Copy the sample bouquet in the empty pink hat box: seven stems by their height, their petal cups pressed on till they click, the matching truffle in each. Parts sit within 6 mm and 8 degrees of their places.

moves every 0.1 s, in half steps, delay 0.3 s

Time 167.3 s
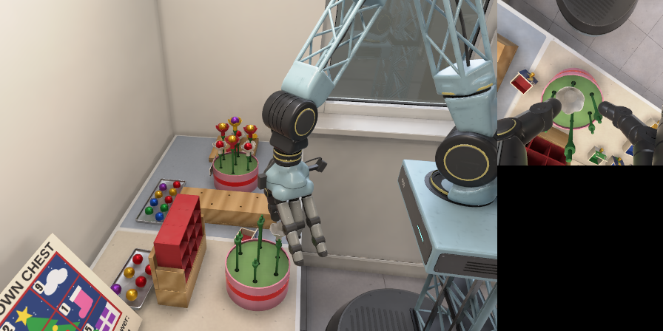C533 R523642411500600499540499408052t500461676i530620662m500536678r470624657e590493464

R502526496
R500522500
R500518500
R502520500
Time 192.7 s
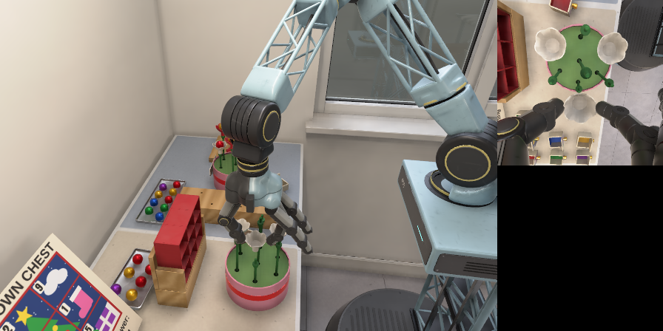C533 R506638396504600499599496488044t500465676i530611667m500533678r470611667e563514480

R500520500
R500512500
R500504500
hold
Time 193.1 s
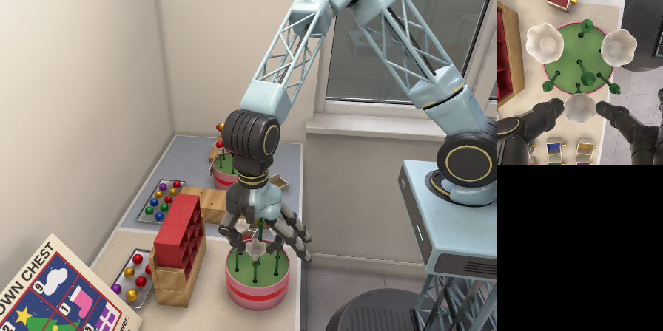C533 R506644396504600499599496488044t500465676i530611667m500533678r470611667e560516479

hold
R500506500
R498510498t500502500i500499500m500496499r500499501
R498508498t500501500i500499500m500499500r500499500
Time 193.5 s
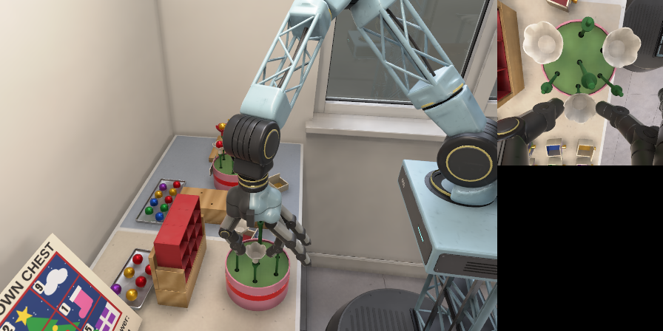C533 R506646396504600499599496488044t500465676i530611667m500533678r470611667e559517479

Rt500499500i500501500m500501500r500500499
Rr500501499
Rt500499500m500501500
Rt500499500m500501500
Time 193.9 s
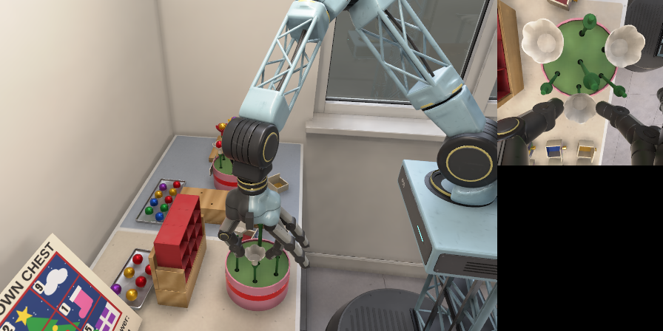C533 R506647396504600499599496488045t500465676i530610668m500533678r470610668e558517479

Rt500497500i500500499m500503500
hold
Ri500504497r500503498
Ri500508494r500508495
Ri500509493r500509494
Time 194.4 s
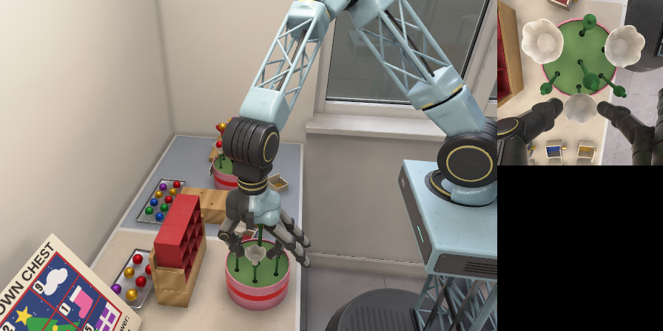C533 R506647396504600499599496488049t500463676i530611668m500535678r470612667e558517479

Ri500508494r500508494
Ri500506495r500505496
hold
Rr500501499
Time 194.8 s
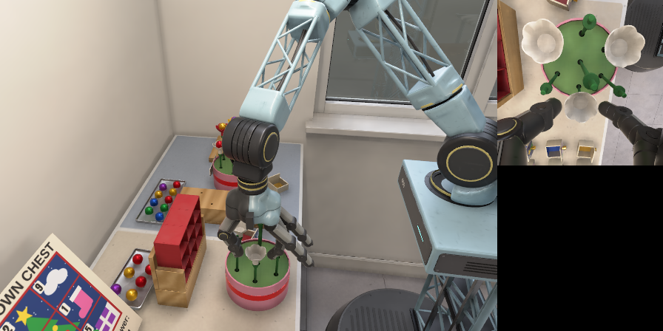C533 R506647396504600499599496488052t500461676i530618662m500537678r470619662e558517479

R500498500i500501499r500501499
R502488502
R504478502r500502498
R514472500500500502500
R522476498
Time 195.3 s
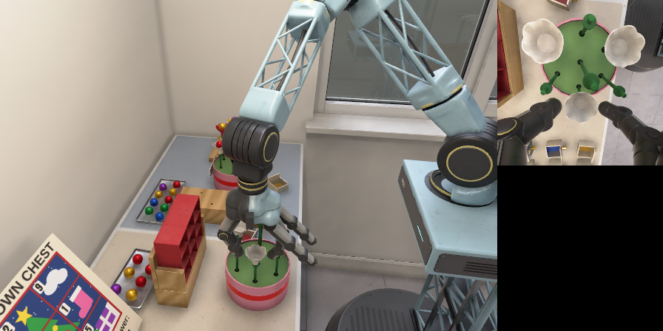C533 R506647396504600499599496488052t500461676i530624657m500537678r470623658e558517479

R536486497500500504500e526478498
R544502495502500504500e524478494
R540514495502500504500r500503497
R528522495
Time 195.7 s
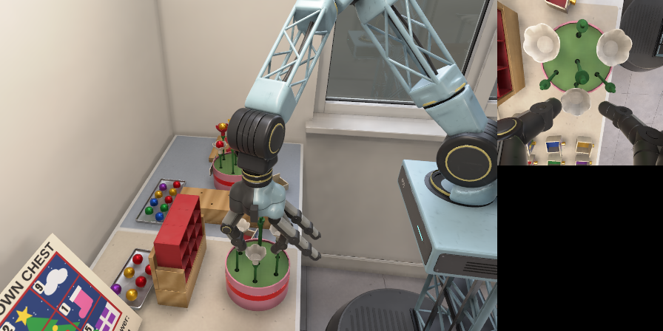C533 R509642396503600499599497488052t500461676i530625657m500537678r470623659e563514479

R514526500
R504526500
R500524500
R500520500
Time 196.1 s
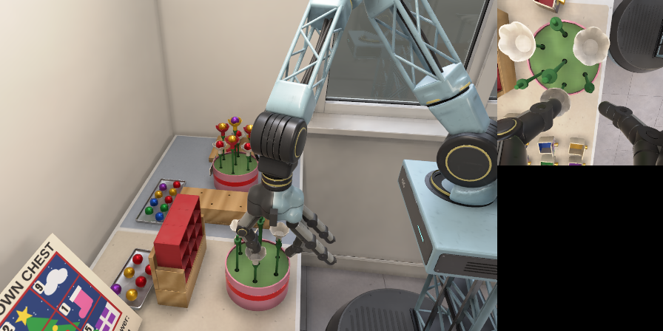C533 R516644395500600500599500488052t500461676i530625657m500537678r470623659e566510477

R502522502t500499500
R500524502
hold
Rt500496502
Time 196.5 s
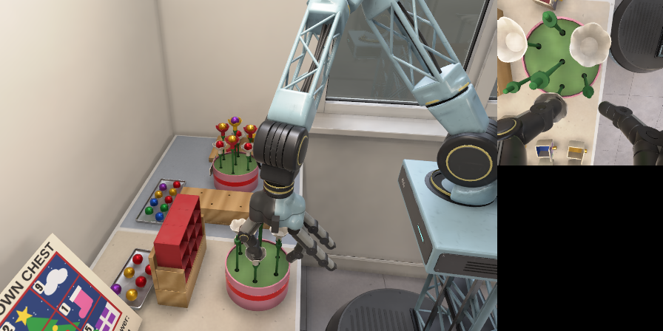C533 R517648395499600500599501488051t500462675i530625657m500537678r470622659e565511476

hold
Rt500495503
R502516502t500498503m500498500r500502498
R502496502t500502502m500494500
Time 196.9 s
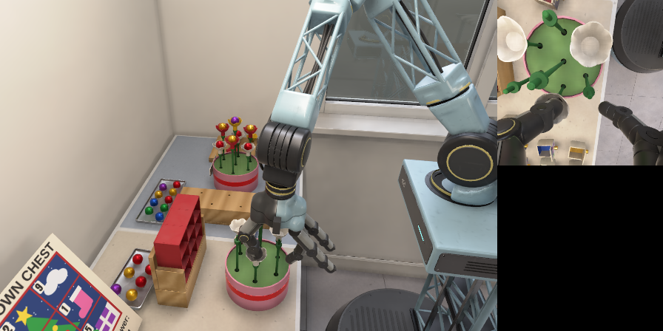C533 R516649395497600500599503488050t500464674i530625657m500537678r470622659e565510475

R502472502
R498440502t500505500m500494500
R492418504t500502500m500499500
R462426513500510498500t500504499i500497502m500495499r500502498
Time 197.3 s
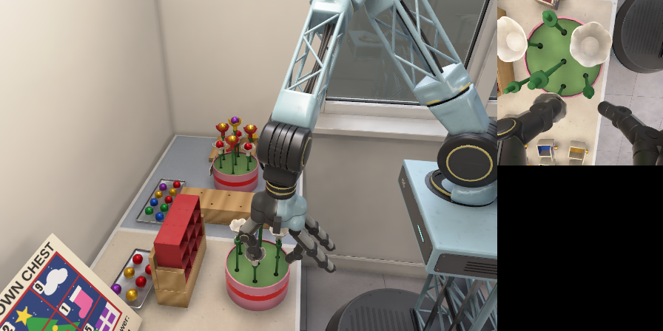C533 R517648395497600500599503488049t500462676i530625657m500535678r470622660e566510475

R428446523500520496500t500502500i500501500m500498500r500503497
R399466532498532496500i500501499m500498500e470524511
R383478538498540496500t500503499i500497503m500496499r500502498e456534507
R377488540500548496500t500502500i500501500m500501500r500505496e450536499
